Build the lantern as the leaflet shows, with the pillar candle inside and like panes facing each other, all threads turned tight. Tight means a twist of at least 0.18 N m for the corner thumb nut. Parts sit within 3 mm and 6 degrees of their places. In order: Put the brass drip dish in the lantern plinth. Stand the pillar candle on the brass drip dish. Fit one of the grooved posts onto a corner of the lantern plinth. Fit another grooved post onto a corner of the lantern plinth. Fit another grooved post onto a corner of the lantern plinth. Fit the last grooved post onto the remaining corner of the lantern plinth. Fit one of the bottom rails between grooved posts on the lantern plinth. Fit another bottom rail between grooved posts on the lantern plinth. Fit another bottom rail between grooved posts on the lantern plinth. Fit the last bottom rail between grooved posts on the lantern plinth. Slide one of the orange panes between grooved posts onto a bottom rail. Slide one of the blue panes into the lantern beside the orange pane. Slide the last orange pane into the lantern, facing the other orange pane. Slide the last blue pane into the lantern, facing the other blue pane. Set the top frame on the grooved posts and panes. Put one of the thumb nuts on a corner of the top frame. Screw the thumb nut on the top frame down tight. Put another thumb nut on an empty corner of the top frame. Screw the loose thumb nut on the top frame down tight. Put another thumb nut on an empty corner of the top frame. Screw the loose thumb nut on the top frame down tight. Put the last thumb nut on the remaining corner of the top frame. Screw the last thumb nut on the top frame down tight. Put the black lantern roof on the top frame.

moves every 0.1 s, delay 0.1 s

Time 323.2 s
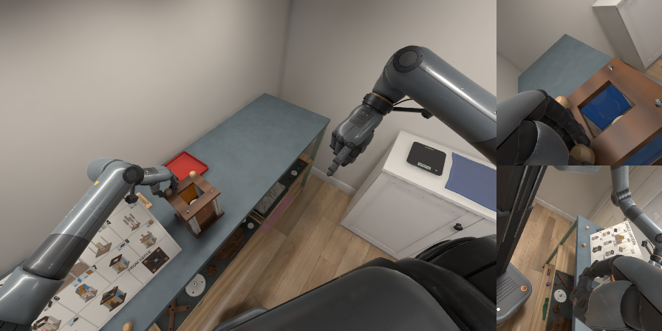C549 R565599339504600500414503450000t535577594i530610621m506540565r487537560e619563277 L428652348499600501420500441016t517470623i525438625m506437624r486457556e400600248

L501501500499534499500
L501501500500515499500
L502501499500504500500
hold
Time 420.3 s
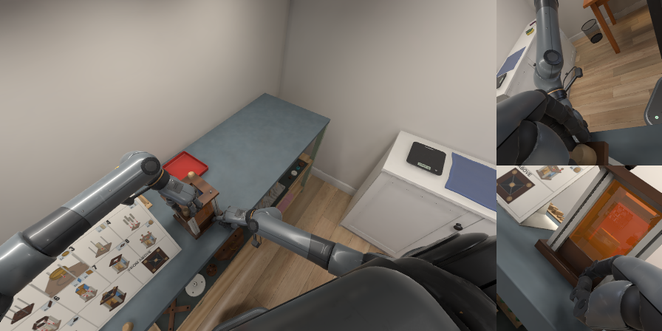C549 R479699340468594513413465535000t535577594i530610621m506540565r487537560e572620273 L448652330495600501400495506031t517477624i526430625m506429625r487460567e394590254

Ri499487504
Ri499487504 L500502502500499499500
Ri499487504 L500501502
Ri499487504 Lt500496500i500505500m500503500
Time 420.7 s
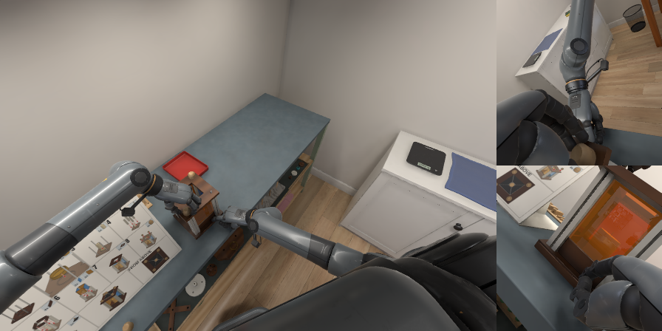C549 R479699340468594513413465535000t535577594i530610621m506540565r487537560e572620272 L447652330500600500401500485031t517477624i526430625m506429625r487460567e392591248

Ri499487504 Lt500491500i499507500m500509500
Ri499487504 Lt500494500i499507500m500511500
Ri499487504 Lt500495500i499507500m500505500
Ri499487504 Lt501493498i499507498m500503498
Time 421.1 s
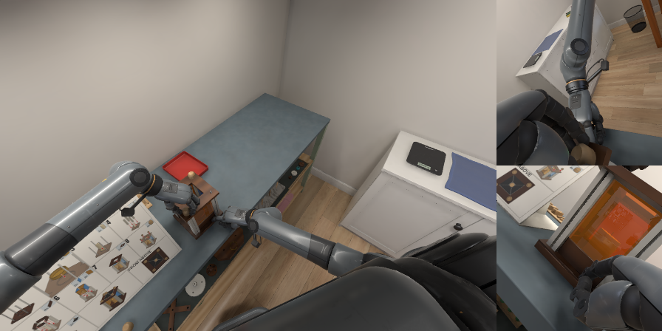C549 R479699340468594513413465535000t535577594i530610621m506540565r487537560e572620273 L447652330500600500401500485020t517471624i525434626m506436625r487460567e392591249

Ri499487504 Lt502478492i499513495m500509495r500500498
Ri499487504 L499501501500502500500t504466486i499518493m500514493r500500497
Ri499487504 L500500501500509500500t504467485
Ri499487504 L500500502500515500500t505465484i498520492m500516493r500500497
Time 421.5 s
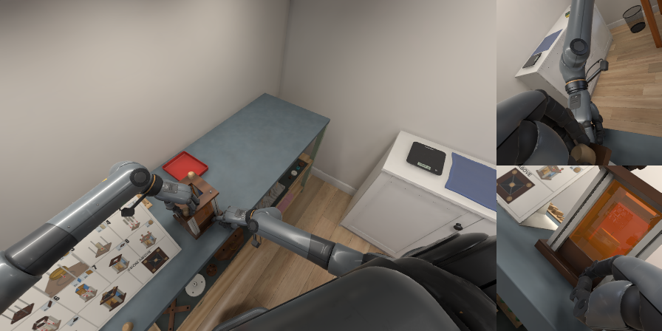C549 R479699340468594513413465535000t535577594i530610621m506540565r487537560e572620273 L447652330500600500401500488016t516469623i525436625m506437624r487460564e393591250

Ri499487504 L500500501500518500500t505464482i498522491m500517492r500500497
Ri499487504 L500500501500520500500t504463482
R503508500i499487504 L500500500499520500500t502465483r500500497
Ri499487504 L500500500499519501500t501466484i498521492m500515493
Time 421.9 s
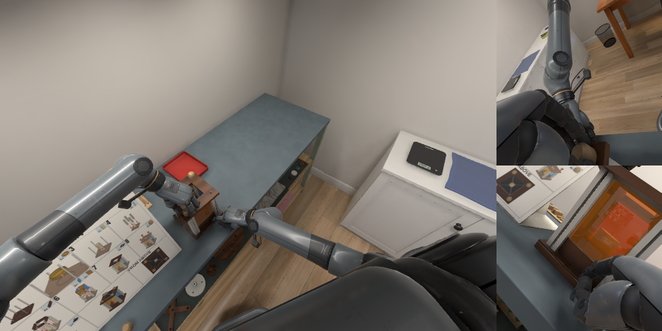C549 R479699340468594513413465535000t535577594i530610621m506540565r487537560e572620272 L447652330501600501401501516015t520468623i525436625m506438624r487460561e396590256

Ri499487504 L500500500500514501500t500468485i498520492m500514493r500499497
Ri499487504 L500500500500509500500t499470487i498519493m500513494
Ri499487503 L499500499499507500500t498471487m500512494r500499498
Ri499487503 L500500499499507501500t497472488i499518493m500511494r500499498
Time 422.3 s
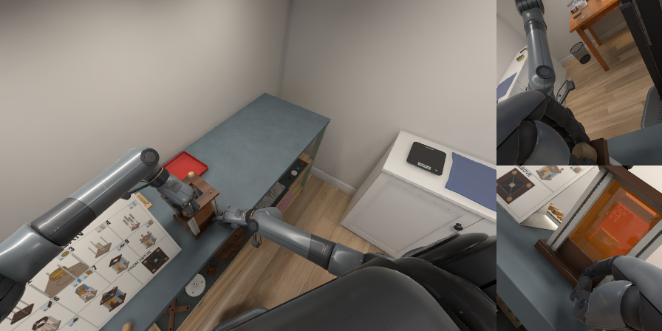C549 R479699340468594513413465535000t535577594i529610621m506540565r487537560e572620272 L447652330501600501405500532015t521468623i525436625m506439624r487459558e398589260

Ri499488503 L500500500499507501500t497473489m500511495
Ri499488504 L499500499500507500500i499518494r500499499
Ri499487504 L499500499500507500500
Ri499488504 L500500499499507501500t496472488r500499500
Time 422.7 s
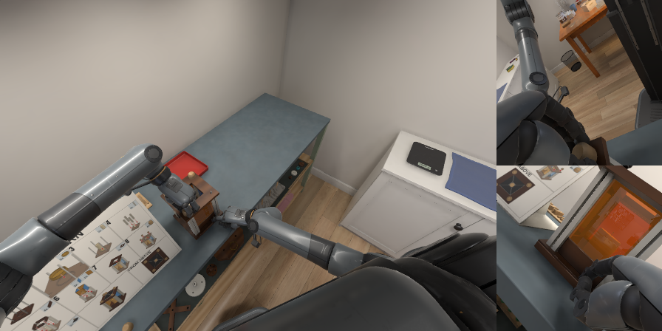C549 R479699340468594513413466535000t535577594i530610620m506540565r487537560e572620272 L447652330501600501409501542015t521468623i525435625m506439624r486458556e400588262

Ri499488504 L500500499499507501500
Ri499488504 L499500500500507500500
Ri499488504 L500500500500499500500
Ri499488504 L500500500t495473488i499519493
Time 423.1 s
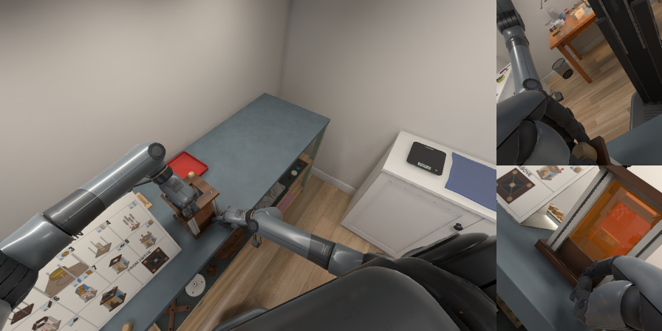C549 R479699340468594513413466535000t535577594i530610621m506540565r487537560e572620272 L447652330501600501413500550015t521468623i525435625m506439624r486457556e401588264

Ri499488504
Ri499488503
Ri499488503
Ri499488503 Lt495471487m500512494
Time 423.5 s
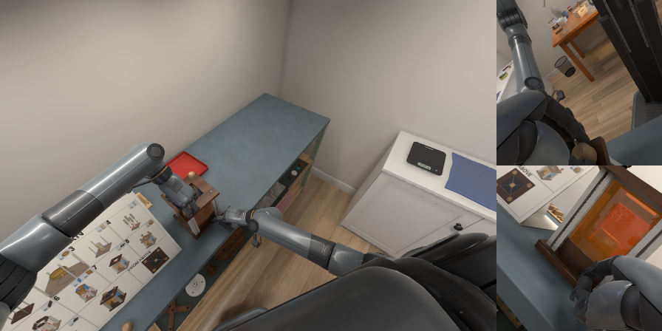C549 R480699340468594513413466535000t535577594i529610621m506540565r487537560e572620272 L447652330501600501411501547015t519468623i525436625m506438624r486457556e401588263

Ri499488503 L499500500499507501500
Ri499488504 L498500499499513501500
Ri500489504 L499500499499515501500
Ri500489504 L500500501500498500500
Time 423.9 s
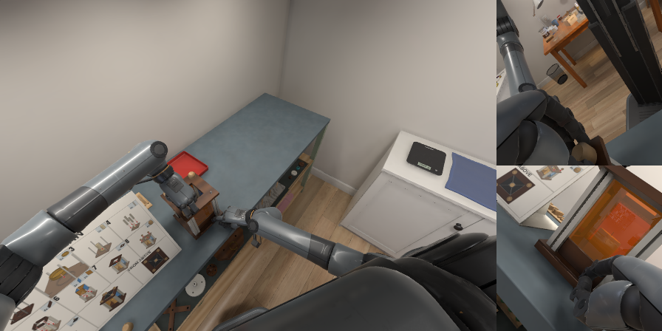C549 R479699339468594513413466535000t535577594i530610620m506540565r487537560e572620272 L447652330501600500417501556015t518468623i525435625m506438624r486457556e402587265

Ri499488504
Ri499488504
Ri499488503
Ri499488503
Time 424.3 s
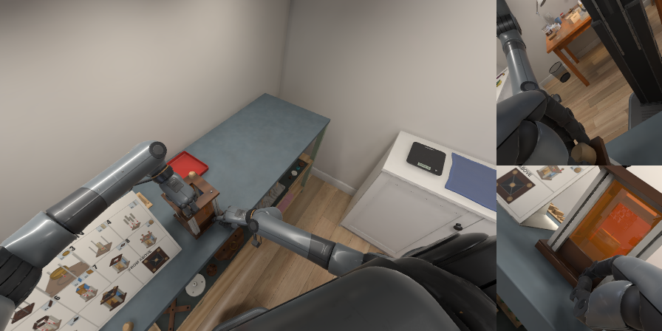C549 R480699340468594513413466535000t535577594i529610621m506540565r487537560e573620272 L447652330501600501415501552015t516468623i525436625m506438624r486457556e402588265

Ri500488503
Ri500488503 Lt500470487i499519493m500513494
Ri500489503 L500500500499506501500
Ri500489504 L499499500499511502500
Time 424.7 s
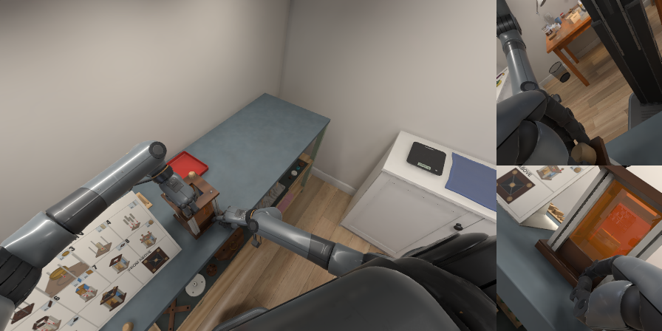C549 R480699340468594513413466535000t535577594i529609620m506540565r487537560e573620272 L447652330501600500416501555015t516468623i525436625m506438624r486457556e403588266

Ri499488504 L499499500499513502500
Ri499488504 L501500501500497500500
Ri499488504
Ri499488504
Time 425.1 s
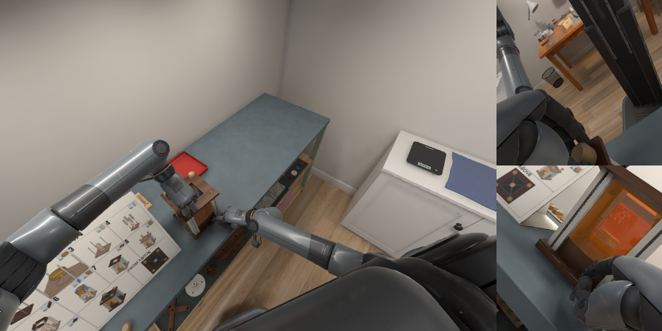C549 R479699340468594513413466535000t535577594i530610620m506540565r487537560e572620272 L447652330500600500417500556015t516468623i525436625m506438624r486457556e403587267

Ri499488504
Ri500489503
Ri500489503 L500500501500501500500
Ri500489503 L500500501500502500500
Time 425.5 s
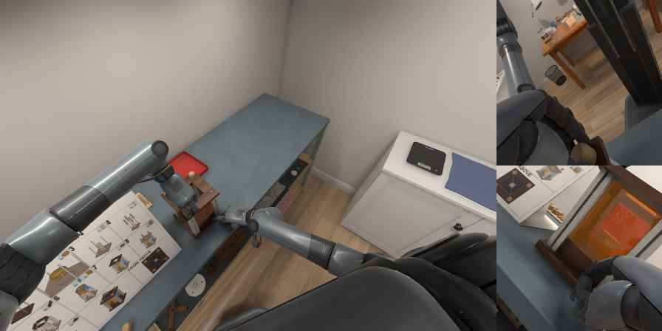C549 R479699340468594513413466535000t535577594i530610621m506540565r487537560e572620272 L447652330501600500417501556015t515468623i525436625m506438624r486457556e403588266

Ri500489503 L499500501500507501500
Ri500489504 L499499500500511501500
Ri500489504 L500500501500497500500
Ri500489504
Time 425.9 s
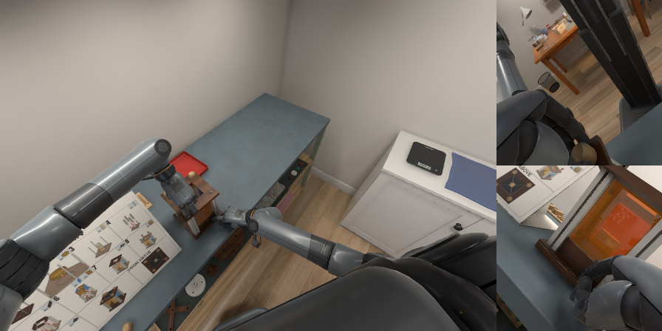C549 R479699339468594513413466535000t535577594i530611620m506540565r487537560e572620272 L447652330501600500419500558015t516468623i525436625m506438624r486457556e403588266

Ri499488504
Ri500488503
Ri500489503
Ri500489503
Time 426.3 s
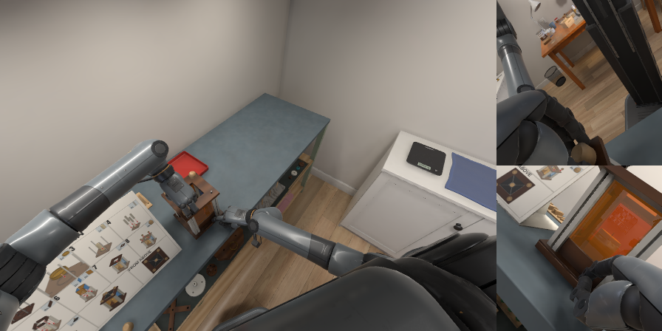C549 R480699340468594513413466535000t535577594i530610621m506540565r487537560e572620272 L447652330501600500417501556015t515468623i525436625m506438624r486457556e403588266

Ri500489503 L500500501499502500500t502470488
Ri500489503 L499500501499507501500
Ri500489504 L499500500499512502500
Ri500489504 L499500500500513501500
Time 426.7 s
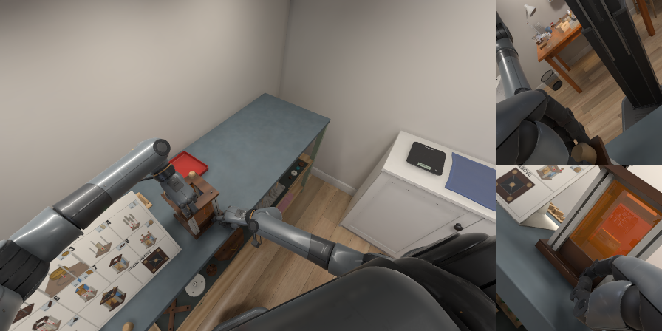C549 R479699340468594513413466535000t535577594i530610620m506540565r487537560e572620272 L447652330500600500423501563015t517468623i525436625m506438624r486457556e405587268

Ri500488504 L500500501500499500500
Ri499488504
Ri499487504
Ri499488504
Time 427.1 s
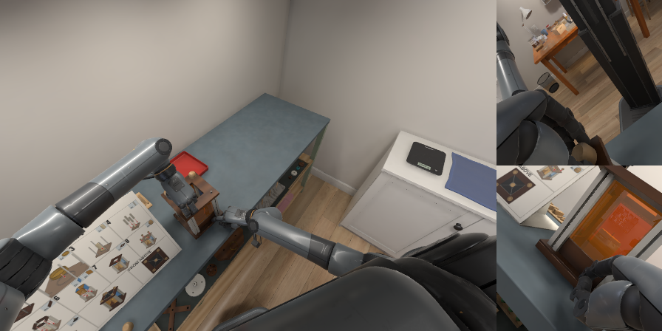C549 R480699340468594513413466535000t535577594i530610621m506540565r487537560e573620273 L447652331501600500422501562015t517468623i525436625m506438624r486457556e405587268

Ri500488503
Ri500488503 Lt499471488
Ri500488503 Lt499475490i499517494m500510495
Ri500488504 Lt499489497i500507498m500504498
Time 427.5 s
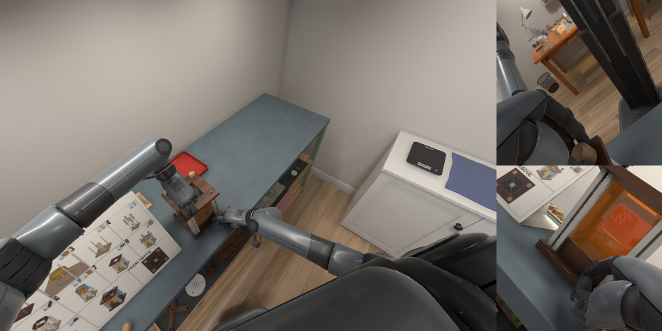C549 R480699340468594513413466535000t535577594i529610620m506540565r487537560e572620272 L447652331501600500422501562015t517469623i525435625m506438624r486457556e405587268

Ri500488504 Lt500501500i500499500m500499500
Ri500488504 Li500499500
Ri500488504 Lt500502500i500499500m500498500
Ri500488504 Lt500502500i500498500m500498500
Ri500488504 Lt500504500i500496500m500495500
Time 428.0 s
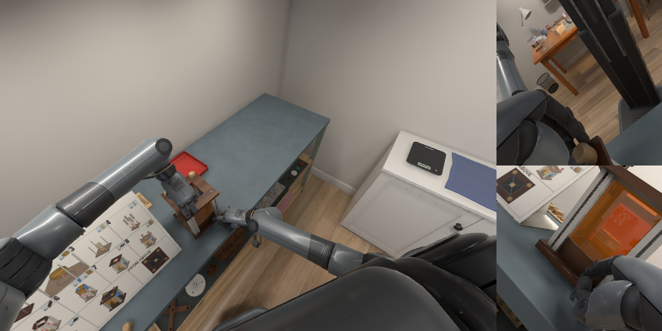C549 R479699340468594513413466535000t535577594i530610621m506540565r487537560e572620272 L447652331500600500422500563021t517472624i525433625m506436624r486457556e405587268

Ri500488503 L499501501t500508500i501493500m500491500r500501504
Ri500488503 Lt500507500i500496499r500501505
Ri500488503 Lt500504500m500496500r500501505
Ri500488504 Lr500501505
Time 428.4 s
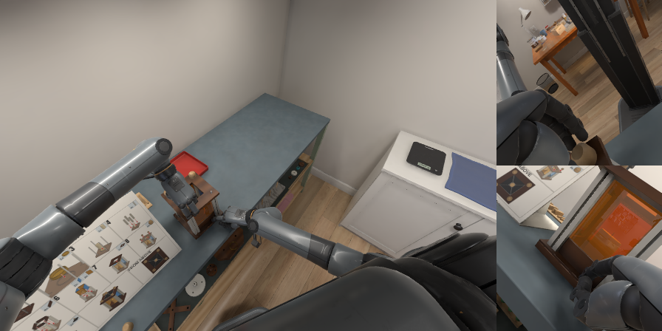C549 R479699340468594513413466535000t535577594i530610620m506540565r487537560e572620272 L447652331500600500422500563034t517478624i526428625m506428624r487458560e405587268

Ri500488504 Lr500501505
Ri500489504 Lr500501504
Ri500488504
Ri500488504
Ri500488504
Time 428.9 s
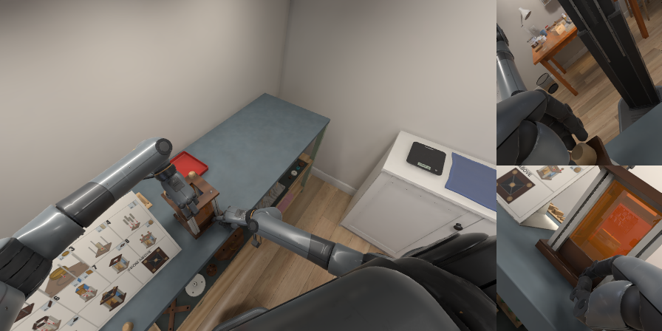C549 R479699340468594513413466535000t535577594i530610621m506540565r487537560e572620273 L447652331500600500422500563035t517479624i526428624m506428624r487459566e405587268

Ri500488503 Lr500500501
Ri500488503 L500500501t500502500i500498500m500498500
Ri500488503 L500491501t500503500i500497500m500497500
Ri500488503 L499480500
Ri500489504 L492481487500499500500
Ri500488504 L483491470500496500500
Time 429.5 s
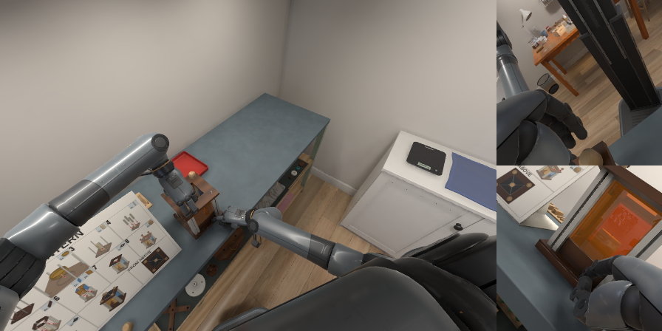C549 R479699340468594513413466535000t535577594i530610620m506540565r487537560e572620272 L446646328500600500422500562040t517481624i526425624m506425624r487459567e400586265

Ri500488504 L475502457500495500500
Ri499488504 L471510449499495500500e466499449
Ri499488504 L471516446499495500500
Ri499488504 L472518446499495499500
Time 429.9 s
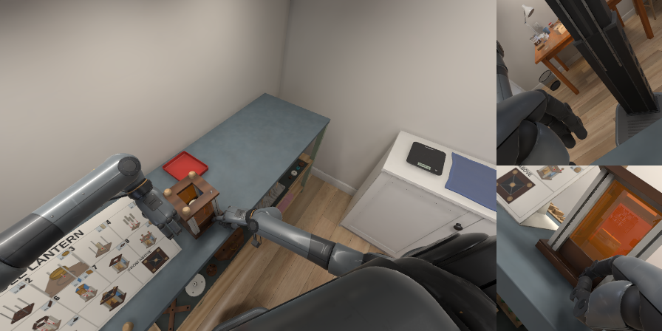C549 R480699340468594513413466535000t535577594i530610621m506540565r487537560e573620273 L435649306499600500417499556040t517482624i526425624m506425624r487459567e386586244

Ri500488504 L472521448499496499500
Ri500488503 L472525449500496500500
Ri500488503 L473529451500496500500
Ri500488503 L474532452499496500500
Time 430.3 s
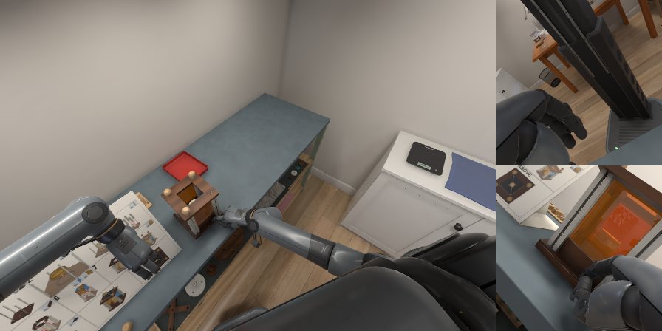C549 R479699340468594513413466535000t535577594i530610621m506540565r487537560e572620273 L424658286500600501414500551040t517482624i526425624m506425624r487459567e380583225

Ri500488504 L475535454499496500500
Ri500488504 L476537457500496500500
Ri500489504 L478536462500496500500
Ri500488504 L481534469499497500500
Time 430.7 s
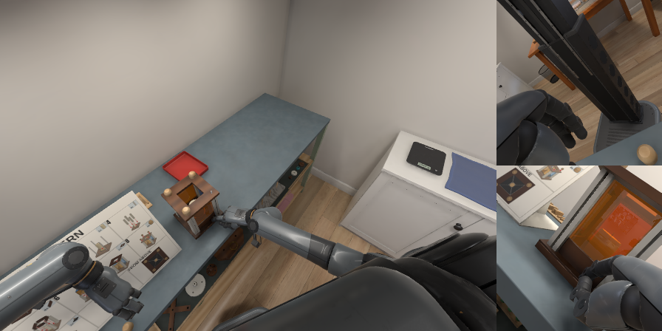C549 R479699340468594513413466535000t535577594i530610621m506540565r487537560e572620273 L413673265500600500411500545040t517482624i526425624m506425624r487459567e378579209

Ri500488504 L486527478499497500500
Ri500488503 L491518487e501500496
Ri500488503 L496510494500499500500
Ri500489503
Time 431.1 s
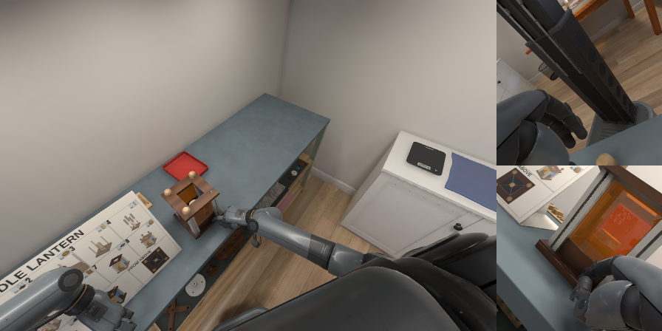C549 R480699340468594513413466535000t535577594i529610621m506540565r487537560e572620273 L407684256500600500409500542040t517482624i526425624m506425624r487459567e380579204

Ri500489504
Ri500489504
Ri500488504
Ri500488503
Ri500488503
Ri500488503
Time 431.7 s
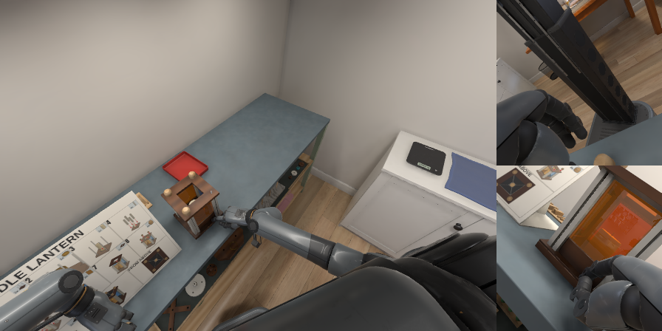C549 R480699340468594513413466535000t535577594i530610621m506540565r487537560e572620273 L407684256500600500409500542040t517482624i526425624m506425624r487459567e379579204

Ri500488504
Ri500488504 L500499501
Ri500489504
Ri500488504
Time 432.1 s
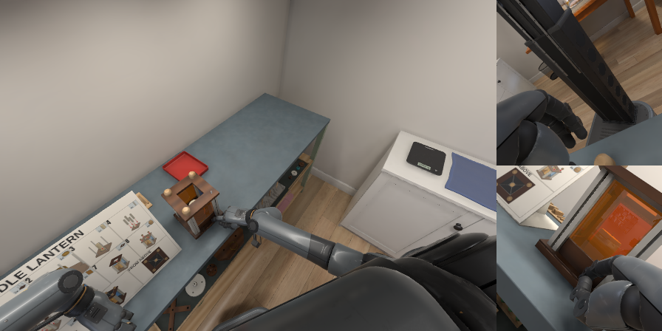C549 R479699340468594513413466535000t535577594i530610621m506540565r487537560e572620273 L407683256500600500409500542040t517482624i526425624m506425624r487459567e379579204

Ri500488504 L499504501
Ri500488504 L499511499
Ri500488503 L499518497
Ri500488503 L499521498
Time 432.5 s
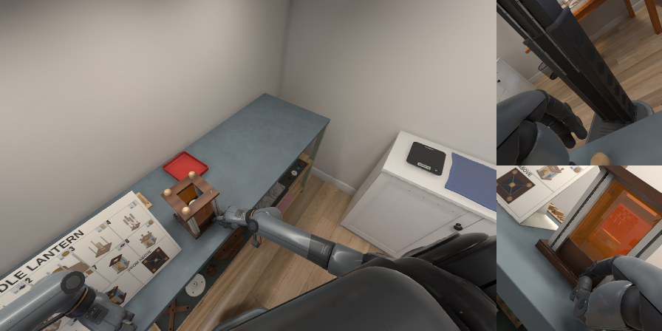C549 R479699340468594513413466535000t535577594i530610621m506540565r487537560e572620273 L407687255500600500409500542040t517482624i526425624m506425624r487459567e380580204

Ri500488503 L500520499
Ri500489504 L500516500
Ri500489504 L500512501
Ri500489504
